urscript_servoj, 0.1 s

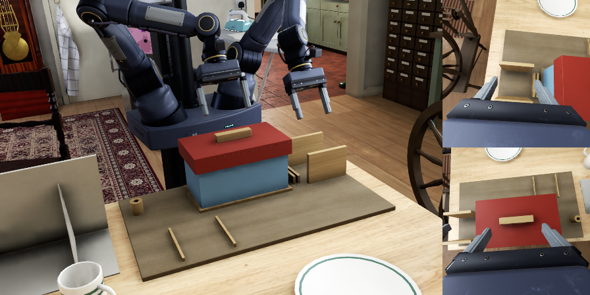R joints 18 31 56 104 110 -65 72, 511 -120 1003, 47 -6 -88, -14 -99 0, 110. L joints 5 31 26 101 116 -38 49, 570 126 951, 52 -7 -85, -14 -99 -1, 80. Torso joints 468. Camera 1518 -647 1364, -83 41 -39, 47 88 -7
servoj([0.3123, 0.5368, 0.9745, 1.8202, 1.9153, -1.1278, 1.2506]) # right
rq_move(1) # right
servoj([0.0930, 0.5486, 0.4558, 1.7604, 2.0296, -0.6622, 0.8484]) # left
rq_move(69) # left
set_torso([0.468])

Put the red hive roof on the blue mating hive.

servoj([0.3441, 0.4373, 1.0597, 1.8916, 1.9995, -1.1583, 1.2699]) # right
rq_move(0) # right
servoj([0.0922, 0.5519, 0.4527, 1.7616, 2.0244, -0.6584, 0.8533]) # left
set_torso([0.470])
